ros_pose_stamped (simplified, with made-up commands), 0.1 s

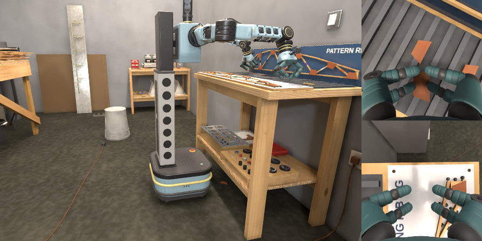R 391 -593 890, -1 -38 -92, -100 1 1, 33, tips 19 -24 110, 19 25 110, -19 25 110, -19 -25 109. L 609 128 891, 39 18 -90, 45 -89 1, 7, tips 19 12 106, 19 -11 105, -19 -18 109, -19 18 109. Base. Camera -357 -1500 998, 23 93 -28, 97 -24 0
right_pose: {position: {x: 0.3913, y: -0.5933, z: 0.8896}, orientation: {x: 0.692, y: -0.695, z: 0.135, w: 0.142}}
right_gripper: {position: 0.0328}
right_thumb: {thumb_x: 0.0186, thumb_y: -0.0243, thumb_z: 0.1097}
right_index: {index_x: 0.0186, index_y: 0.0247, index_z: 0.1095}
right_middle: {middle_x: -0.0186, middle_y: 0.0247, middle_z: 0.1095}
right_ring: {ring_x: -0.0186, ring_y: -0.0250, ring_z: 0.1092}
left_pose: {position: {x: 0.6091, y: 0.1278, z: 0.8913}, orientation: {x: -0.948, y: -0.229, z: -0.214, w: 0.044}}
left_gripper: {position: 0.0066}
left_thumb: {thumb_x: 0.0186, thumb_y: 0.0122, thumb_z: 0.1065}
left_index: {index_x: 0.0186, index_y: -0.0106, index_z: 0.1053}
left_middle: {middle_x: -0.0186, middle_y: -0.0184, middle_z: 0.1093}
left_ring: {ring_x: -0.0186, ring_y: 0.0178, ring_z: 0.1092}
base: {forward: 0.0000, left: 0.0000, turn_left: 0.000}

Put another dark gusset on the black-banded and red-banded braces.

right_pose: {position: {x: 0.4326, y: -0.5852, z: 0.8895}, orientation: {x: 0.693, y: -0.695, z: 0.135, w: 0.136}}
right_gripper: {position: 0.0331}
right_thumb: {thumb_x: 0.0186, thumb_y: -0.0245, thumb_z: 0.1097}
right_index: {index_x: 0.0186, index_y: 0.0246, index_z: 0.1096}
right_middle: {middle_x: -0.0186, middle_y: 0.0251, middle_z: 0.1095}
right_ring: {ring_x: -0.0186, ring_y: -0.0251, ring_z: 0.1095}
left_pose: {position: {x: 0.5578, y: 0.1714, z: 0.8906}, orientation: {x: -0.899, y: -0.382, z: -0.197, w: 0.086}}
left_gripper: {position: 0.0068}
left_thumb: {thumb_x: 0.0186, thumb_y: 0.0122, thumb_z: 0.1067}
left_index: {index_x: 0.0186, index_y: -0.0103, index_z: 0.1054}
left_middle: {middle_x: -0.0186, middle_y: -0.0109, middle_z: 0.1052}
left_ring: {ring_x: -0.0186, ring_y: 0.0106, ring_z: 0.1053}
base: {forward: 0.0000, left: -0.0001, turn_left: 0.000}
